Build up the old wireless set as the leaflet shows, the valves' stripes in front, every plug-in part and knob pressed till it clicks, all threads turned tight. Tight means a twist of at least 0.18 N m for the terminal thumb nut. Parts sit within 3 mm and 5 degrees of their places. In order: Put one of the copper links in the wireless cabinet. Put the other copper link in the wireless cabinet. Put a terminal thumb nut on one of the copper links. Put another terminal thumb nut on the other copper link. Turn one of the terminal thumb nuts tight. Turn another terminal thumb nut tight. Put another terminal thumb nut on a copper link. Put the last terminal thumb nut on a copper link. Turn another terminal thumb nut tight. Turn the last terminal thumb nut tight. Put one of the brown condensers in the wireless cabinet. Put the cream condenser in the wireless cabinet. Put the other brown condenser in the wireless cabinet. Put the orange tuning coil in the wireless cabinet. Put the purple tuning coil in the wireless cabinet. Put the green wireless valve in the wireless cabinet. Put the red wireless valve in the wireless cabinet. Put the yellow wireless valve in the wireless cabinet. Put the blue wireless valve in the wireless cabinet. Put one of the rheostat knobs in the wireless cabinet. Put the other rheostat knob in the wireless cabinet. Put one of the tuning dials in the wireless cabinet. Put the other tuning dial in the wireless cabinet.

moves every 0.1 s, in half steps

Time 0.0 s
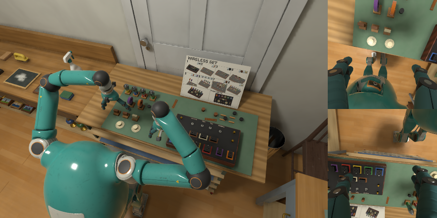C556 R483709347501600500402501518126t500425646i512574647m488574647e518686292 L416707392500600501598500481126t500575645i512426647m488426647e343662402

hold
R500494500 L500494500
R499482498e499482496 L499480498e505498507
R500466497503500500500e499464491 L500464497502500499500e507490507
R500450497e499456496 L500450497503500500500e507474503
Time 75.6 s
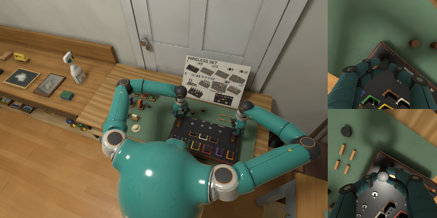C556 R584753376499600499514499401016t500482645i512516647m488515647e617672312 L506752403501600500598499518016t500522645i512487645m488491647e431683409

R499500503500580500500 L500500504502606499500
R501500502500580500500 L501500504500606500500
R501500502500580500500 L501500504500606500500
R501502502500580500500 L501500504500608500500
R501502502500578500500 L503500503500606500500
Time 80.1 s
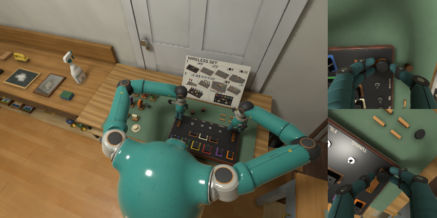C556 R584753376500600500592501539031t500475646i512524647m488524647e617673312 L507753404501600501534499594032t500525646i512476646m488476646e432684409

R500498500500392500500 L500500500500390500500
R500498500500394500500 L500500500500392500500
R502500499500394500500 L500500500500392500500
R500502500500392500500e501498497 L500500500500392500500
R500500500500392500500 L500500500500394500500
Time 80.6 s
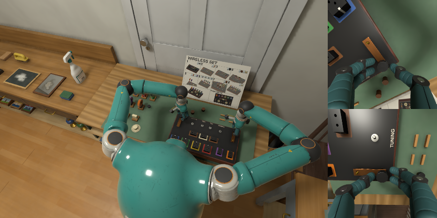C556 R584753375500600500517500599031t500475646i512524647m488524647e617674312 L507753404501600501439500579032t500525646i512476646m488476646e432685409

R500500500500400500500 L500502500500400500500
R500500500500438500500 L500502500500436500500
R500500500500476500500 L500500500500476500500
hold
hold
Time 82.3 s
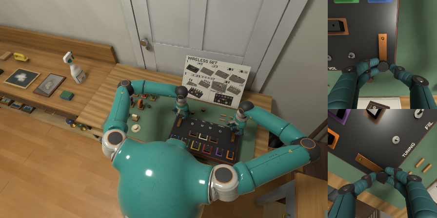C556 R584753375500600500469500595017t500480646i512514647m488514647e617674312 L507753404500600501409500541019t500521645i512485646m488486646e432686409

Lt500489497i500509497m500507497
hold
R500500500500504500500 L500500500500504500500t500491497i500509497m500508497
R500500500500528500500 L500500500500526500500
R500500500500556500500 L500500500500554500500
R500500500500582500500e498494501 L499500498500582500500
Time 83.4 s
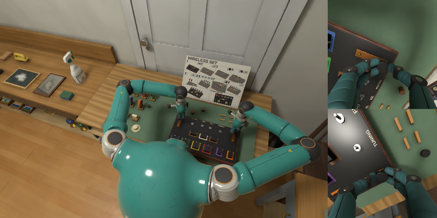C556 R584753375500600500574500567017t500480646i512513647m488514647e617673312 L507753404501600501500499600017t500520645i512486646m488487646e432684409

R500500500500606500500 L499500498500606500500t500490497i500508497m500507498
R500500500500606500500t500514495i500489495m500490496 L500500500500606500500t500489496
R500500500500608500500t500512496i500490496m500491497e498494501 L500500500500608500500t500490497
R500500500500606500500t500511496i500491497m500492497 L500500500500606500500t500489496i500509497m500508497
R500500500500606500500t500512496 L500500500500606500500t500490496i500508497m500507497
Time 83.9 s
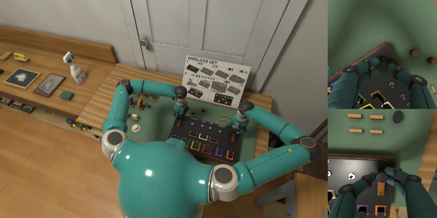C556 R584753375500600500594500466017t500480646i512513647m488514647e617673312 L507753404501600500589499546017t500520645i512486646m488487646e432684409

R500500500500606500500t500511496 L500500500500606500500t500489496i500509497m500508497
R500500500500606500500t500512496i500490496 L500500500500608500500t500490497i500508497m500507498e501492502
R500500500500606500500t500511496e500496500 L500500500500606500500
R498500501500608500500 L500500500502608499500t500490496m500508497
R498500501500608500500t500513495m500491496 L500500500502608499500t500488495i500510496m500509496
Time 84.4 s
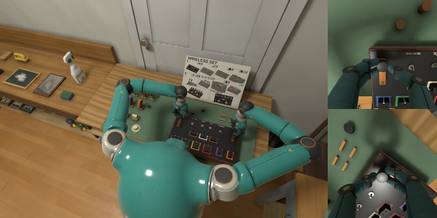C556 R584753375500600499523500403017t500480646i512514647m488514647e617673312 L507753404501600500587499451016t500520645i512486646m488487646e432683409

R498500501500604500500t500514495i500488496m500489496e500496500 L500500500500606500500t500487495i500511496m500510496
R498500501500604500500t500515494i500487495m500488495 L500500500500606500500t500486495i500512496
R498500501500606500500 L500500500500604500500i500512495
R500500500500606500500t500515494e498494501 L500500500500606500500t500488496i500511496
R500500500500606500500 L500500500500606500500t500490496i500510496m500508497
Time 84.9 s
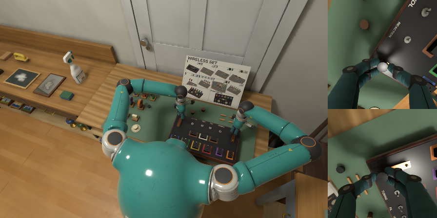C556 R584753375499600500432499426016t500480645i512514647m488514646e617672312 L507753404501600500508500400016t500519645i512486646m488487646e432683409

R498500501500606500500 L500500500500606500500
R498500501500606500500t500514495i500488495m500490496 L500500500500606500500t500491497i500509497m500507498
R501500502500606500500t500515494i500487494m500489495 L500500500501606502500e504492500
R501500502500606500500i500487495 L500500500501606502500t500490496m500508497
R501498502500606500500m500489496e499492503 L502500499500608500500t500491497m500507497
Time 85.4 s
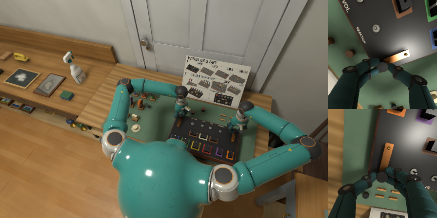C556 R584753375499600500401499516016t500480645i512513647m488514646e617672312 L507753404500600501421501439017t500520645i512486647m488486646e433682409

R501498502500604500500 L502500499500606500500t500489496i500510496m500509497
R501500502500598500500 L500500500500598500500t500490496m500508497
R501498502500564500500 L500500500500562500500t500488496i500510496m500509497
L500500500500524500500t500490496i500509496m500508497
Lt500491497i500508497m500507498
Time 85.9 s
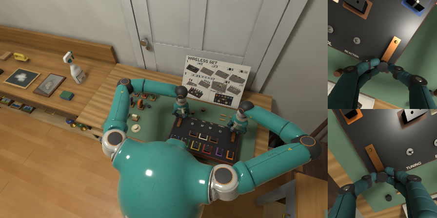C556 R584753375499600499426500567016t500480645i512513647m488514646e617671313 L507753404501600501400501492016t500520645i512486646m488487646e433682409

hold
R500500500t500512496i500490496m500491497 Lt500493498i500506498m500505498
Rt500504499i500497499m500497499 L500500500500498500500t500497499i500502499m500502499
R500500500500496500500t500499500i500501500m500501500 L500500500500494500500t500501500i500499500m500499500
R500500500500484500500t500498500i500502500m500502500 L500500500500484500500t500502500i500498500m500498500
R500500500500468500500t500497500i500503500m500503500 L500500500500468500500t500503500i500497500m500497500
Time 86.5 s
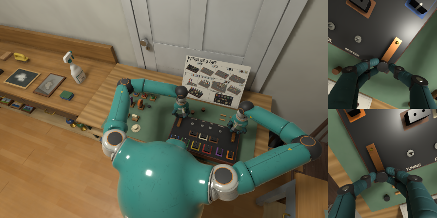C556 R584753375499600500420500560021t500478646i512515647m488516647e617671312 L507753404501600501401501483021t500522645i512484647m488484647e433682409

R500500500500438500500t500496500i500504500m500504500 L500500500500438500500t500504500i500496500m500496500
R500500500500408500500t500495500i500509500m500508500e498498501 L500500500500408500500t500505500i500492500m500492500e502496499
R500500500500394500500t500497500i500507500 L500500500500396500500t500502500
R500500500500392500500t500500499 L500500500500394500500t500499500
R500502500500392500500m500502500 L500502500499392498500t500499500i500498500
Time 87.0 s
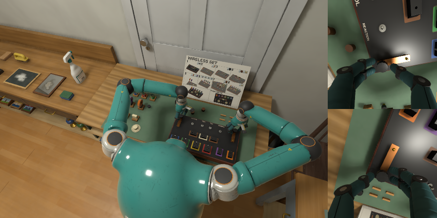C556 R584753375499600500403499477032t500474646i512523647m488524647e617672312 L507753404500600500450500414032t500525645i512476647m488477647e433682409

R500500500500392500500e500498500 L500500500499390498500t500499500
R500500500500394500500t500501500 L500500500500394500500
R500500500500392500500 L500500500500392500500
R500500500500392500500 L500500500500392500500
R500500500500392500500 L500500500500390500500
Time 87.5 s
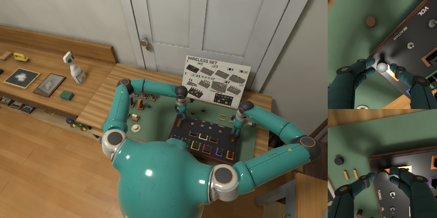C556 R584753376500600499457499410031t500475645i512524647m488524647e617672312 L507753404501600500537500407032t500525645i512476647m488476647e432683409

R499500498500392500500e500498500 L500500500500392500500e500496500
R500500500500392500500 L500500500500392500500
R500498500500392500500 L500500500500392500500
R500500500500392500500 L500500500499392498500
R500500500501392502500e499498498 L500500500499394498500
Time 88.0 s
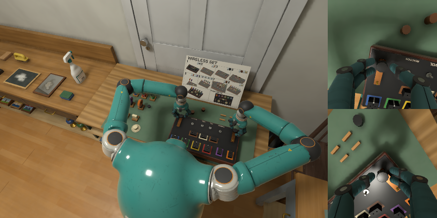C556 R584753375500600499561500421031t500475645i512524647m488524647e617673312 L507753404502600500600498491032t500525645i512476647m488476647e432683409

R500500500501390502500 L500500500500390500500
R500500500500392500500 L500500500500392500500
R499502498500392500500 L500502500500392500500
R500500500500394500500 L500500500500392500500
R500500500500392500500e500498500 L500500500500392500500
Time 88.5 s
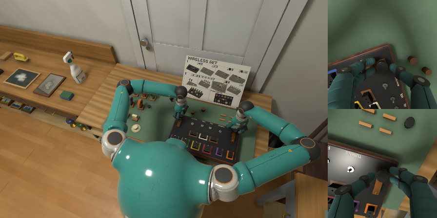C556 R584753375500600499600500509031t500475645i512524647m488524647e617674312 L507753404501600501561498579032t500525645i512476647m488476647e432684409

R500500500500392500500 L500500500500392500500
R501498502500392500500 L500498500500392500500
R500500500500392500500 L500500500500392500500e501498502
R500502500501390502500e500496500 L500500500500390500500
R500500500501392502500 L500500500500390500500
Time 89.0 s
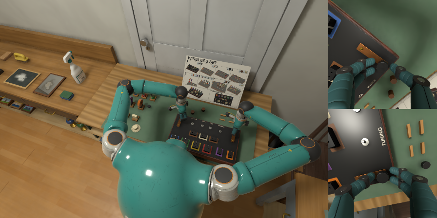C556 R584754375499600500546501589031t500475645i512524647m488524647e617673312 L507753404501600501466499594032t500525645i512476647m488476647e432685409

R501498502500394500500 L500498500499394498500
R500500500500392500500 L500502500499392498500
R500500500500398500500 L500500500500398500500
R500500500500434500500 L500500500500436500500
L500500500500478500500
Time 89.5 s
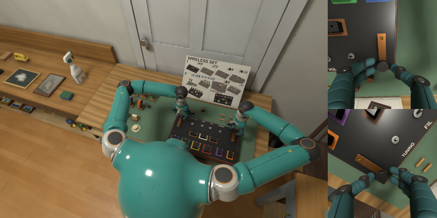C556 R584753376499600500469500595031t500475645i512524647m488524647e617674312 L507753404501600501409500542032t500525645i512476647m488476647e432686409

R500500500
hold
Rt500504500i500495499m500496500 Lt500496500i500504500m500504500
Ri500494499m500495500 Lt500495500i500505500m500505500
Rt500504500m500495500 Li500505500m500505500
Rt500499500i500495500m500495500 Lt500495500i500505500m500505500
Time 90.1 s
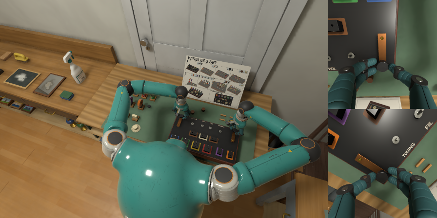C556 R584753375499600500470500595024t500478645i512519646m488520647e617674312 L507753404501600501409500542024t500521645i512480647m488480647e432685409

R500500500t500499500i500496500m500495500 Lt500501500i500505500m500505500
Ri500496500m500495500 Lt500501500i500505500m500505500
Ri500495500m500495500 Li500505500m500505500
Rm500498500 Li500500499m500505500
Rt500501500i500499500 Lt500497499i500503499m500502499
Rt500507498i500496498m500495498 Lt500491497i500507497m500505497
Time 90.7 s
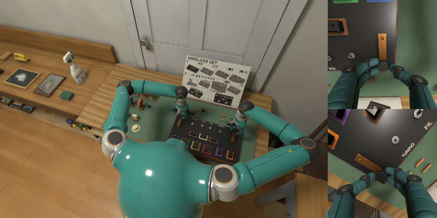C556 R584753376499600500470500595019t500478645i512514647m488515647e617674312 L507753404501600501409500542018t500521645i512485647m488486647e432685409

Rt500512496i500492496m500490496 Lt500488496i500509497m500507497
Rt500515494i500489495m500488495 Lm500508497
R500500500500504500500t500514495 L500500500500504500500
R500500500500528500500i500489496m500488495 L500500500500528500500
R500500500500554500500 L500500500500554500500
R502500499500580500500e498492501 L500500500500580500500
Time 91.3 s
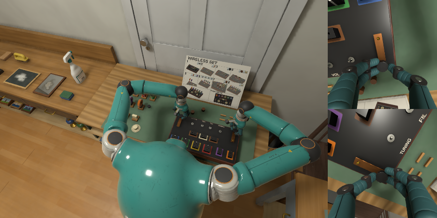C556 R584753376499600500489500599016t500480645i512513646m488514646e617674312 L507753404501600501420500560017t500520645i512485646m488486646e432686409

R502500499500598500500 L499500498500598500500
R502500499500604500500 L500500500500604500500
R501500497500606500500 L500500500500606500500
R501500497500606500500 L500500500501606502500t500489496i500510497m500509497e503490501
R499500498500606500500 L500500500501606502500t500491497i500509497m500507497
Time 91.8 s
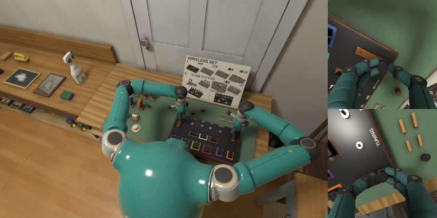C556 R584754375499600500574500567016t500480645i512513646m488514646e617674312 L507753404501600501502499600017t500519645i512485646m488486646e432684409

R499500498500606500500e499492503 L500500500500606500500t500490497m500508497
R499500498500604500500 L500500500500604500500t500489496i500510497m500509497
R499500498498606501500 L500500500500606500500t500491497i500509497m500507497
R499500498498606501500 L500500500500606500500t500489496i500510497m500509497
R499500498500606500500 L500500500500606500500t500490497i500509497m500508497
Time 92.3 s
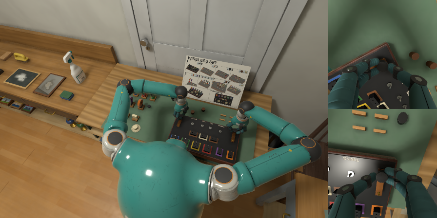C556 R584754375499600500597500475016t500480645i512513646m488514646e617673312 L507753404501600500584499554017t500519645i512485647m488486646e432684409

R499500498500604500500e498494501 L500500500500606500500t500491497e499492498
R499500498500604500500 L500500500500604500500
R497500499500608500500 L500500500500606500500
R497500499500608500500 L500500500499608498500t500489496i500510496
R497500499500606500500 L500500500499606498500t500488495i500511496m500510496
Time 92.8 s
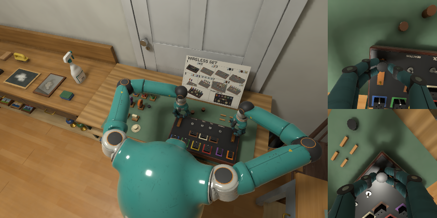C556 R584754375500600500533500406016t500480645i512513646m488513646e617673312 L507753404501600500592499460017t500519645i512485647m488486646e432683409

R497500499500606500500e499494503 L500500500500606500500t500489496i500510496m500509497
R498500501498604501500 L502500499500606500500t500488495i500511496m500510496
R498498501498604501500 L502500499500606500500t500491497i500508497m500507497e502492499
R498498501500606500500 L500500500500606500500t500490497i500510497m500509497
R498500501500608500500 L500500500500606500500t500488496i500511496m500510496
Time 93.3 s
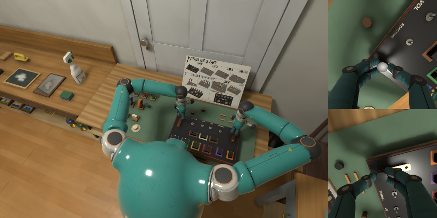C556 R584753375500600499448499415016t500480645i512513646m488513646e617672312 L507753404501600500527500404017t500519645i512485646m488486646e432682409

R498500501500606500500 L502500499500606500500t500486495i500512496m500511496
R498500501500604500500e499494503 L502500499500606500500t500489496i500510496m500509497
R500500500500604500500 L502500499500606500500t500491496m500508497
R501500502500606500500 L502500499500606500500t500489496m500509497
R501500502500606500500 L502500499500606500500t500487495i500511496m500510496e502494499
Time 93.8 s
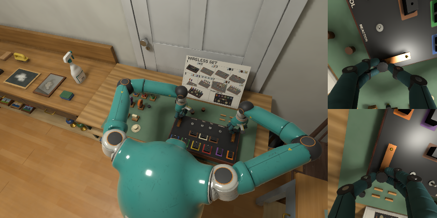C556 R584754375499600500400499496016t500480645i512513646m488513646e617672312 L507753404500600500435501424017t500519645i512486646m488486646e433683409

R501500502500606500500 L500500500500606500500t500486495m500511496
R500500500500600500500 L500500500500598500500i500511496
R500500500500562500500 L500500500500562500500
R500500500500522500500 Lt500488496i500510497m500508497
R500498500500504500500 L500500500500504500500t500491497i500508497m500506498
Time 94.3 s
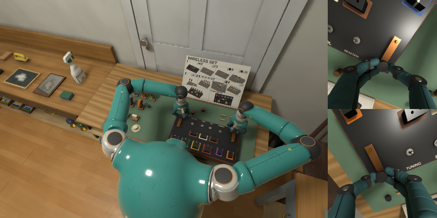C556 R584754375499600500426500567016t500480645i512513646m488513646e617672312 L507753404501600501400501491016t500519645i512486646m488487646e432682409

hold
hold
R500500500500498500500t500511496i500493497m500492497 L500500500500498500500t500493498i500506498m500505498
R500500500500494500500t500504499i500497499m500497499 L499500498500494500500t500498499i500502499m500502499
R502500499500484500500t500499500i500501500m500501500 L499500498500484500500t500501500i500499500m500499500
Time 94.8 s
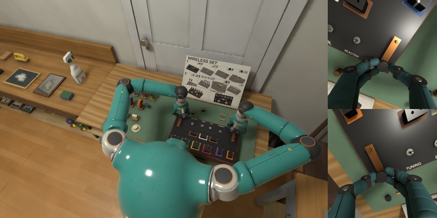C556 R584754375499600500425500566017t500479645i512513646m488514646e617672313 L507753404501600501401501490017t500520645i512485647m488486646e432682409

R502500499500470500500t500498500i500502500m500502500e501496497 L499500498500468500500t500502500i500498500m500498500
R502500499500438500500t500497500i500503500m500503500 L499500498500438500500t500503500i500497500m500497500
R501500497500408500500t500496500i500503500m500504500 L500500500500410500500t500504500i500496500m500496500
R501500497500396500500t500496500i500508500m500508500e499498498 L500500500500396500500t500504500i500493500m500492500
R500500500500392500500t500499500i500507500 L500500500500392500500t500501500
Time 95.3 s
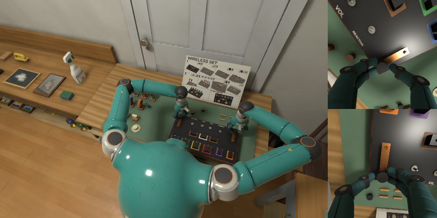C556 R584754375499600499400499508027t500475645i512518646m488519646e617672312 L507753404501600501426501433027t500525645i512481647m488481647e433683409

R499498503500390500500 L500500500500390500500m500495500
R500502500500392500500 L500502500497392499500
R500500500500392500500 L500500500499390498500e499496503
R499500498500394500500e500496500 L500498500500392500500
R500500500500392500500 L500500500500392500500
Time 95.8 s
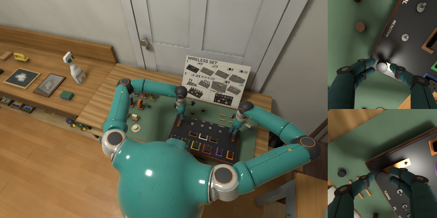C556 R584754375500600499440499420032t500475645i512524646m488524646e617672312 L507754404501600500518500402031t500525645i512477647m488476647e432682409

R501498502500392500500 L501498502500392500500
R500502500500392500500 L500502500500392500500
R500500500500392500500 L500500500500392500500
R500500500500390500500e500498500 L500500500500392500500
R500500500501392502500 L500500500500392500500
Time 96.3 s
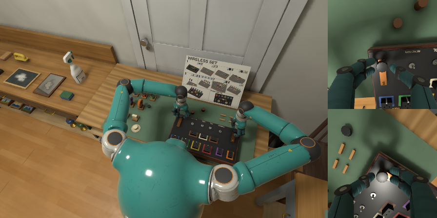C556 R584754375500600499535499406032t500475645i512524646m488524646e617673312 L507753404501600500592499462031t500525645i512477647m488476647e432683409

R500500500501392502500 L500500500500392500500
R500500500500392500500 L499500498500392500500
R500500500500392500500e499498503 L499500498500392500500
R500500500500392500500 L500500500500390500500
R500500500500392500500 L501500502500392500500
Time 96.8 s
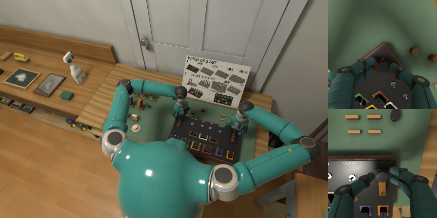C556 R584754375500600499598500480032t500475645i512524646m488524646e617673312 L507753404501600501581499558031t500525645i512477647m488476647e432684409

R500500500500392500500 L500500500500392500500
R500500500500392500500 L500500500500392500500
R500500500500392500500e499496498 L500500500500394500500e500498500
R500500500500392500500 L500500500500392500500
R500500500501392502500 L500500500500392500500
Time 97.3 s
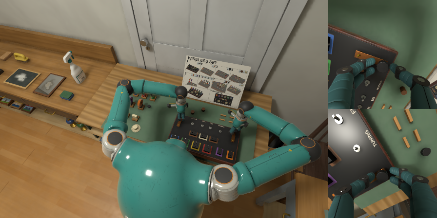C556 R584753375500600500576500565032t500475645i512524646m488524646e617673312 L507753404501600501505499600031t500525645i512477647m488476647e432684409

R499502498501392502500 L500502500500392500500
R500500500500392500500 L500500500500392500500
R501498502500392500500e499496503 L500500500499392498500
R500500500500400500500 L500500500499400498500
R500500500500438500500 L500500500500436500500
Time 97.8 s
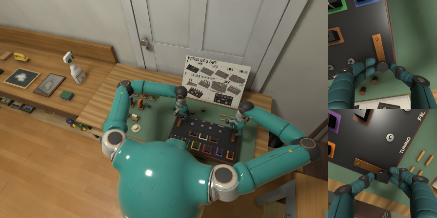C556 R584754375499600500487500599032t500475645i512524646m488524646e617674312 L507753404501600501418500558031t500525645i512477647m488476647e432686409

R500500500500478500500
L500500500500496500500
R500500500
hold
Rt500503500i500496500m500496500 Lt500496500i500504500m500505500
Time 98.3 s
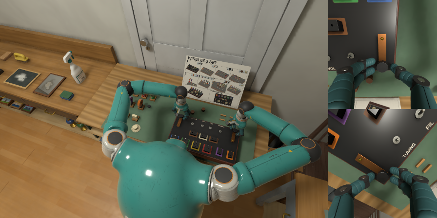C556 R584754375499600500469500595032t500475645i512524646m488524646e617674312 L507753404501600501409500541031t500524645i512477647m488476647e432686409

Rt500504500i500495500m500495500 Lt500495500i500505500
Rt500504500 Li500505500m500505500
Rt500504500i500495500m500495500 Lt500495500i500505500m500505500
Rt500504500i500495500m500495500 Lt500501500i500505500m500505500
Rt500499500i500495500m500495500 Lt500501500i500505500m500505500
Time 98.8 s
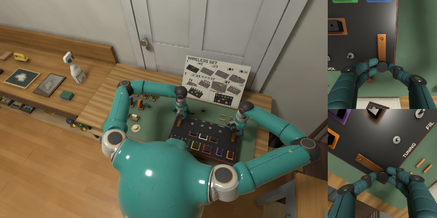C556 R584754375499600500469500595021t500480645i512517646m488517647e617674312 L507753404501600501409500541020t500520646i512483647m488483647e432686409

Rt500499500i500495500m500498500 L502500499i500502500m500502500
Rt500506499i500496499m500496499 Lt500486496i500508497m500508497
Rt500518493i500488495m500487495 Lt500475489i500516493m500516493
Rt500528487i500480491m500479491 Lt500467483i500523489m500523489
R500500500500504500500t500522490i500484493m500483493 L502498499500506500500t500470483
R500500500500526500500t500522490i500483493m500483493 L502498499500528500500t500470484i500523489m500523489
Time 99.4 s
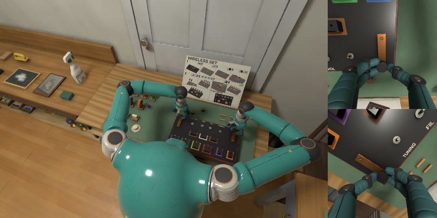C556 R584754375499600500469500595016t500482645i512514646m488515646e617674312 L507754404501600501409500542015t500518645i512486646m488485646e432686409

R500498500500554500500m500482493 L502498499500556500500
R500498500500582500500t500523489m500482492 L502498499500582500500e503490501
R500500500500598500500i500482492m500481492 L502498499500598500500
R500500500500604500500t500524489e499494503 L501498497500604500500
R500500500500606500500 L501498497500608500500
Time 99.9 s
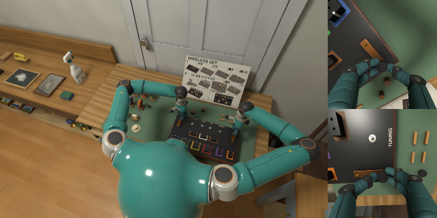C556 R584754375500600500543500590015t500482645i512514646m488515646e617674312 L507754404501600501462500593015t500518645i512486646m488486646e432685409

R500500500500606500500t500527486i500479490m500478490 L501498497500606500500
R502500499500606500500t500529484i500477489m500476488 L501498497500606500500
R502500499500604500500e497494503 L501498497500606500500
R502498499500604500500m500476489 L501498497500606500500
R502498499500606500500m500477489 L499498498500608500500
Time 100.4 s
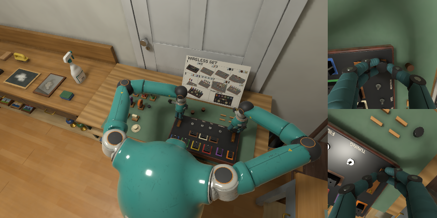C556 R584754375500600500599500515015t500482645i512514646m488515646e617673312 L507754404501600500556499583015t500517645i512486646m488486646e432685409

R501498497500606500500 L499498498500606500500e500492500
R499498498500608500500 L499498498502606499500
R499498498498606501500 L499498498502606499500
R499498498498606501500 L499498498500606500500
R499498498500606500500e498492501 L499498498500606500500
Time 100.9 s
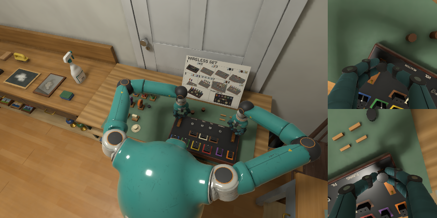C556 R584754375500600499567500425015t500482645i512514646m488515646e617673312 L507754404501600500600499498015t500517645i512486646m488485646e432684409

R499498498500606500500 L499498498500606500500
R499498498500604500500 L498498501500606500500
R499498498500606500500 L498498501500606500500
R499498498500606500500 L500498500500606500500e501492502
R497498499500606500500e499494503 L500498500500606500500
